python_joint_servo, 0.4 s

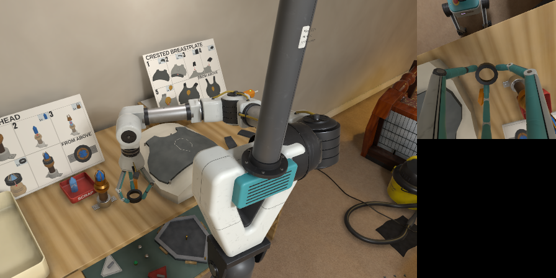R joints 71 10 -88 80 -108 85 -160, 473 105 872, 0 0 -100, 64 77 0, 50, tips 0 -31 199, 28 16 199, -27 16 199. Torso joints 439. Camera -388 365 1800, 67 -44 -60, -50 -86 7
arm.servo_j([1.246, 0.175, -1.544, 1.396, -1.891, 1.488, -2.793])
arm.gripper.move(0.050)
arm.move_thumb(0.000, -0.031, 0.199)
arm.move_index(0.028, 0.016, 0.199)
arm.move_middle(-0.027, 0.016, 0.199)
torso.move(0.439)

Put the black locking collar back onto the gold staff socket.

arm.servo_j([1.390, 0.036, -1.459, 1.222, -1.792, 1.609, -2.753])
arm.gripper.move(0.035)
arm.move_thumb(0.000, -0.019, 0.196)
arm.move_index(0.010, 0.006, 0.194)
arm.move_middle(-0.009, 0.006, 0.194)
